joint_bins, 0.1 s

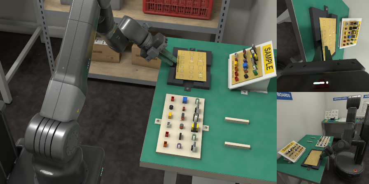R joints -79 54 88 -72 54 43, 357 542 26, 78 1 -62, 62 0 78, 12. Torso joints 381. Base. Camera 374 -618 960, -9 72 -69, 99 14 1

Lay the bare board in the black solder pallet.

136 117 127 163 120 91 28 128 128 128 128
